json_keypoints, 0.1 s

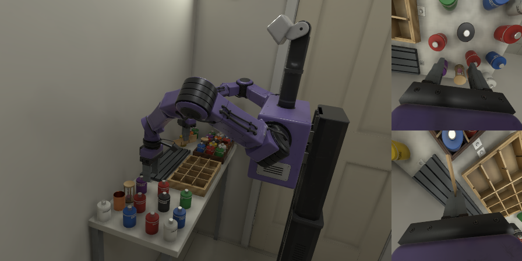R 517 -191 126, 0 0 -100, -90 44 0, 3. L 488 219 123, 0 0 -100, 0 100 0, 57. Base. Camera 38 1038 677, 31 -88 -36, -93 -36 9
{"right": {"points": [516.1, -191.7, 246.3, 526.7, -196.5, 126.3, 506.3, -186.5, 126.3]}, "left": {"points": [487.6, 219.0, 243.5, 487.5, 257.5, 123.5, 487.6, 180.5, 123.5]}, "base": [0.0, 0.0, 0.000]}

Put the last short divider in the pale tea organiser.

{"right": {"points": [496.8, -183.1, 248.1, 505.3, -189.1, 128.1, 489.3, -177.0, 128.0]}, "left": {"points": [487.6, 219.1, 243.4, 487.6, 257.6, 123.4, 487.7, 180.6, 123.4]}}
